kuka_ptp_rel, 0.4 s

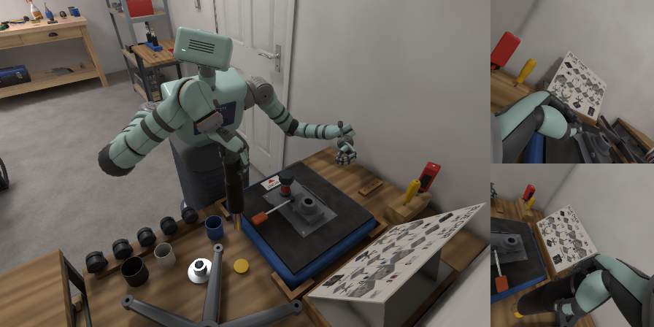R joints 101 57 -36 99 119 -119 72, 571 -123 408, 1 -3 -100, 87 49 -1, 37, tips 13 12 105, 19 61 105, 4 62 105. L joints 14 36 30 98 130 -74 43, 515 360 187, 16 -98 -9, -99 -17 0, 0, tips 12 -35 104, 18 -42 105, 4 -41 105. Torso joints 120. Base. Camera 1040 -335 839, -68 36 -64, 49 87 -3

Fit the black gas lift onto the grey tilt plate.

R: PTP_REL {A1 8.29, A2 -13.85, A3 -4.60, A4 -10.02, A5 -4.60, A6 -0.19, A7 1.93}
R: GRIP(22.1)
L: PTP_REL {A1 -0.04, A2 0.03, A3 0.04, A4 0.12, A5 0.01, A6 0.03, A7 0.07}
